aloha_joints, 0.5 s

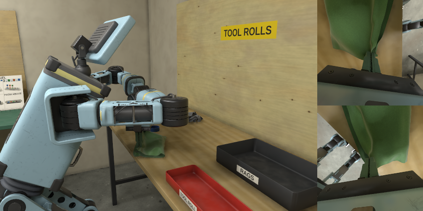R joints 122 30 -95 131 88 -86 38, 349 -84 48, 0 1 -100, 89 -45 0, 2. L joints 132 30 -105 116 94 -77 -34, 432 98 48, 0 0 -100, -88 47 0, 2. Torso joints 342. Base. Camera 11 -1136 501, 37 90 -24, 92 -39 -2
[2.304, 0.527, -1.832, 2.028, 1.644, -1.352, -0.586, 0.02, 2.137, 0.519, -1.650, 2.285, 1.533, -1.503, 0.665, 0.02, 0.342, 0.000, 0.000, 0.000]

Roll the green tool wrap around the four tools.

[2.273, 0.501, -1.844, 1.987, 1.619, -1.336, -0.598, 0.00, 2.111, 0.531, -1.672, 2.261, 1.495, -1.489, 0.632, 0.01, 0.342, 0.000, 0.000, 0.000]
